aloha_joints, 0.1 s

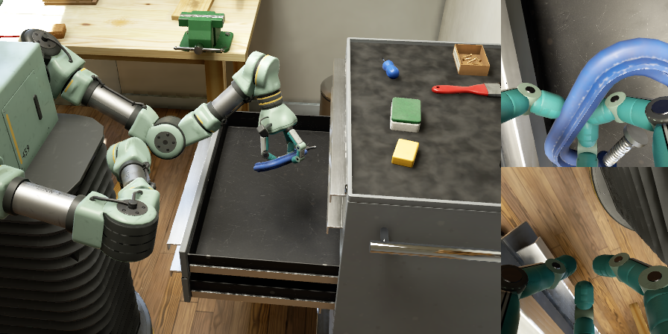R joints 83 14 -105 125 -135 97 140, 322 -14 732, 0 0 -100, -55 83 0, 18, tips 0 -17 147, 15 8 147, -15 8 147. L joints 56 -9 20 79 116 153 125, 658 164 840, 33 -34 -88, -92 -33 -22, 10, tips 0 8 132, 21 -13 130, -6 0 132. Torso joints 252. Camera 715 -1006 1774, -10 77 -63, 99 12 -1
[0.974, -0.166, 0.348, 1.386, 2.028, 2.671, 2.187, 0.07, 0.000, 0.008, 0.132, 0.021, -0.013, 0.130, -0.006, 0.000, 0.132, 1.443, 0.246, -1.831, 2.183, -2.362, 1.687, 2.451, 0.13, 0.000, -0.017, 0.147, 0.015, 0.008, 0.147, -0.015, 0.008, 0.147, 0.252]

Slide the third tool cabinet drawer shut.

[0.976, -0.163, 0.342, 1.386, 2.024, 2.679, 2.185, 0.00, 0.000, -0.006, 0.119, 0.001, 0.000, 0.117, 0.016, 0.008, 0.110, 1.450, 0.258, -1.827, 2.139, -2.340, 1.670, 2.400, 0.13, 0.000, -0.017, 0.146, 0.015, 0.008, 0.146, -0.015, 0.008, 0.147, 0.252]
